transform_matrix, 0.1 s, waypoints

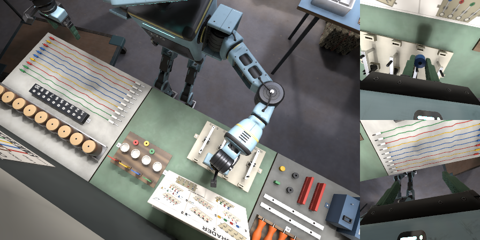R 362 -338 380, 0 0 -100, 0 -100 0, 110. L 527 490 108, 0 0 -100, -1 -100 0, 26. Base. Camera 682 399 1107, -27 -15 -95, -48 88 0
right matrix: 1.000 0.001 0.000 0.362 0.001 -1.000 0.002 -0.338 0.000 -0.002 -1.000 0.380; gripper: 0.110
left matrix: 1.000 -0.012 0.005 0.527 -0.012 -1.000 -0.001 0.490 0.005 0.001 -1.000 0.108; gripper: 0.026
base: 0.000 0.000 0.000

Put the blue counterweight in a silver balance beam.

right matrix: 1.000 0.000 0.000 0.362 0.000 -1.000 0.001 -0.337 0.000 -0.001 -1.000 0.381
left matrix: 1.000 -0.011 0.000 0.509 -0.011 -1.000 0.008 0.569 0.000 -0.008 -1.000 0.123; gripper: 0.001
